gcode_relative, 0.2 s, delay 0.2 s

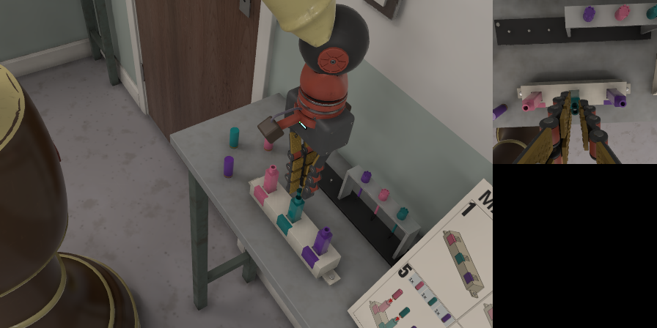R 484 -421 127, 3 -1 -100, -6 -100 1, 10. Base. Camera 92 -730 729, 43 50 -76, 81 -59 7

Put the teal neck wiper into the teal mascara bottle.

G91 G1 X0.0 Y0.1 Z-4.9 A0.0 B0.0 C0.0 S7.8
